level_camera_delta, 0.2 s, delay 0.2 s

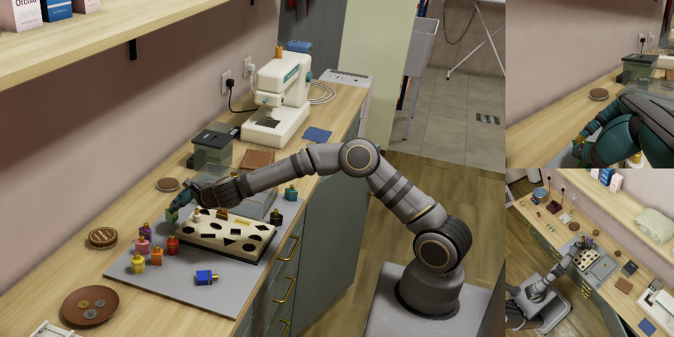R -167 752 1139, -74 67 1, 2 0 100, 3, tips 13 26 105, 15 47 106, 6 37 55. Base. Camera 845, 3 48 88, 100 -6 0

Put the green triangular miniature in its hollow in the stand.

R593489452500533500497t501510497i501490497m500500500 B500500500
